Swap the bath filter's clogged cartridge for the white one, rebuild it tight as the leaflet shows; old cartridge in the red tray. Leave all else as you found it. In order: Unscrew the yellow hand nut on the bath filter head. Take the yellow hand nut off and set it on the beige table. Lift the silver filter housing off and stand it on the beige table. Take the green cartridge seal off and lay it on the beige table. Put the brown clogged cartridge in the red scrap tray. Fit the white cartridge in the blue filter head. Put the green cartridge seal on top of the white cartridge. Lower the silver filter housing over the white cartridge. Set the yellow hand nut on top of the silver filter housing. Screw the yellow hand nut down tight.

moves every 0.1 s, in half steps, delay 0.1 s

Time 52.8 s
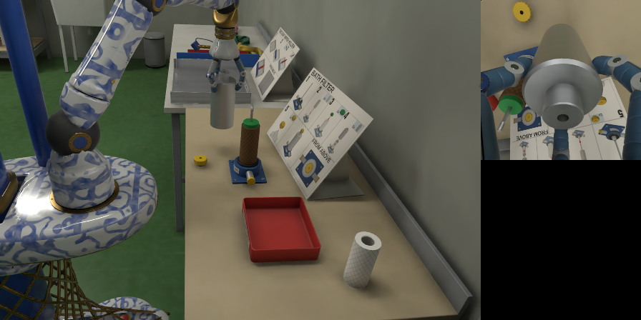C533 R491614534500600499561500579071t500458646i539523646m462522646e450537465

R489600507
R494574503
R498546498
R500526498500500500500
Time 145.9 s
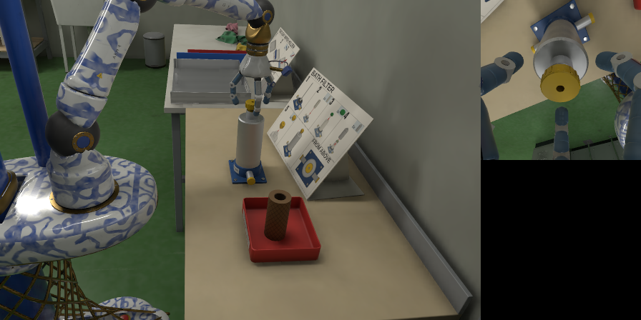C533 R515613503500600501422500438091t500445647i546525647m455527646e447534462

hold
hold
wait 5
R500492500
R500482500
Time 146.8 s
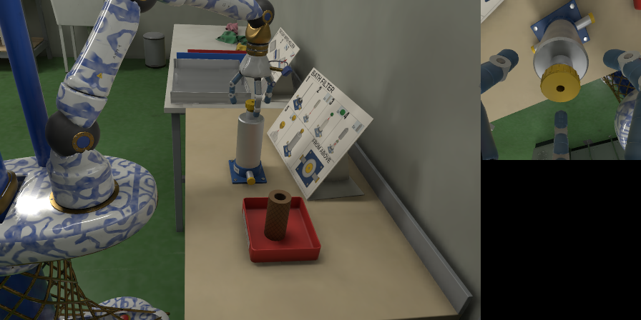C533 R515613503500600501422500438099t500442647i550529647m450529647e447534462

R500470500
R500458500500500498500
R494450497505488489500
R487444491513470476500
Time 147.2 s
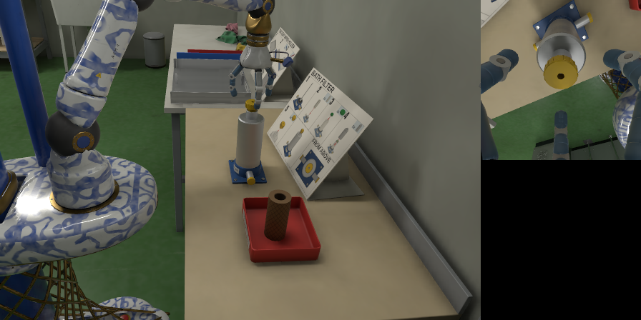C533 R515605503501600501422502437100t500442647i550529647m450529647e446533462

R478444484517460468500
R472448481514456464500
R472456481510462467500
R472464479507470471500
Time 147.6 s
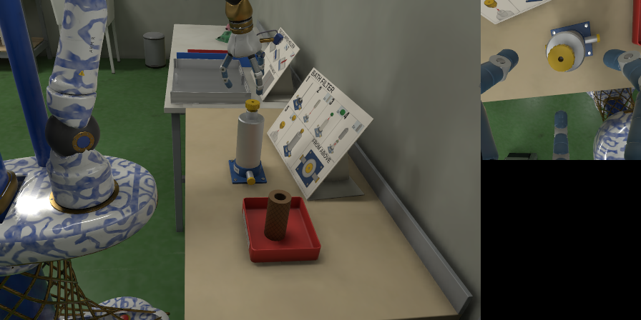C533 R511594500523596515448525419100t500442647i550529647m450529647e431525449

R480478486504482481500
R491492495501492494500
hold
hold
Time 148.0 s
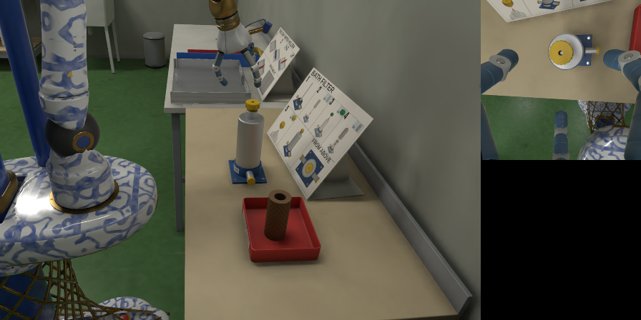C533 R507590498531593521461533414100t500442647i550529647m450529647e421522440

hold
hold
hold
hold
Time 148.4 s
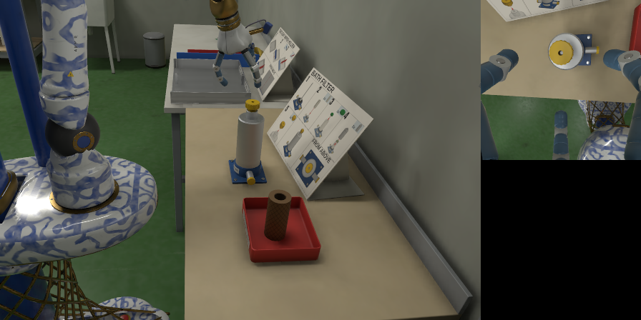C533 R507590498531593521460533414100t500442647i550529647m450529647e422522440

hold
hold
hold
hold
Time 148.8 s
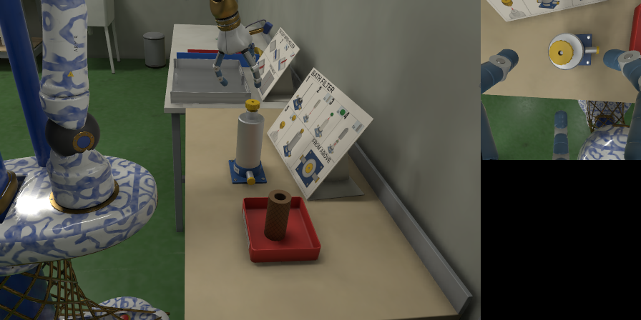C533 R507590498531593521460533414100t500442647i550529647m450529647e422522440

hold
hold
hold
hold
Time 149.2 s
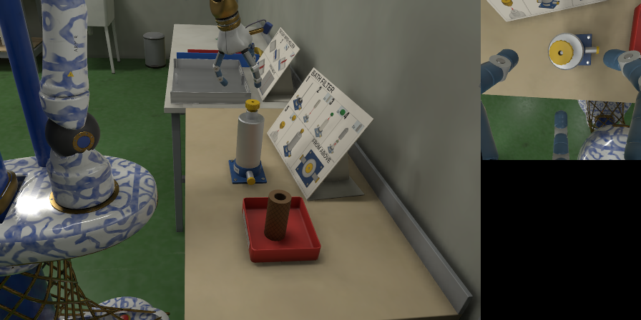C533 R507590498531593521460533414100t500442647i550529647m450529647e422522440

done
